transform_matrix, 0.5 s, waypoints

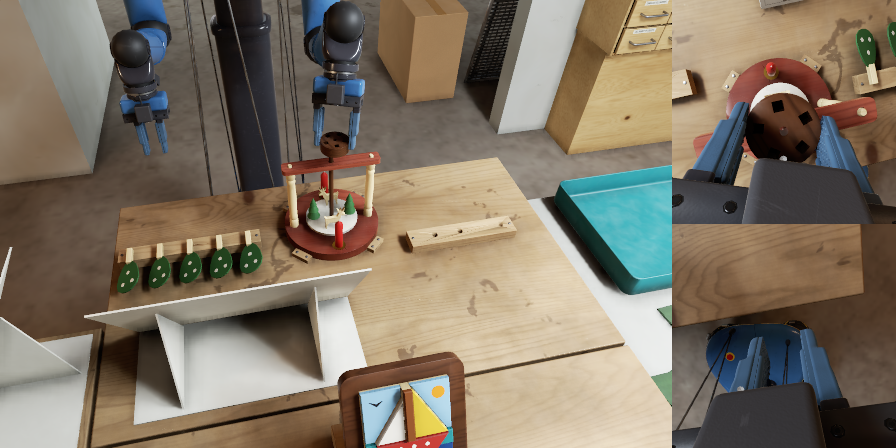R 404 -180 1016, 21 3 -98, 12 -99 0, 29. L 551 224 1115, 39 -11 -91, -27 -96 0, 59. Base. Camera 1407 154 1735, -71 6 -71, 8 100 0
right matrix: 0.970 0.122 0.209 0.404 0.119 -0.992 0.026 -0.180 0.211 0.000 -0.978 1.016; gripper: 0.029
left matrix: 0.880 -0.271 0.391 0.551 -0.248 -0.963 -0.109 0.224 0.406 -0.001 -0.914 1.115; gripper: 0.059
base: 0.000 0.000 0.000

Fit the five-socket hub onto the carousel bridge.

right matrix: 0.970 0.122 0.209 0.404 0.119 -0.993 0.026 -0.180 0.211 -0.001 -0.978 1.016
left matrix: 0.882 -0.263 0.392 0.541 -0.240 -0.965 -0.106 0.217 0.406 -0.001 -0.914 1.112; gripper: 0.049
